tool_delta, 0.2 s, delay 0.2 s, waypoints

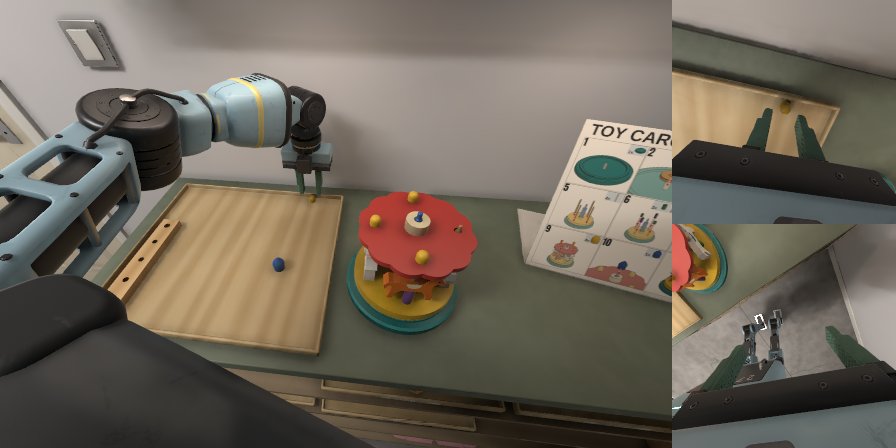R 304 128 7, 0 100 0, 92 0 -39, 110. L -66 439 552, 0 100 0, 99 0 -13, 33. Base. Head 23 46. Camera 492, 0 72 70, 100 0 0

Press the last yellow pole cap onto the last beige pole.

R500499500 L500502522 B501499500
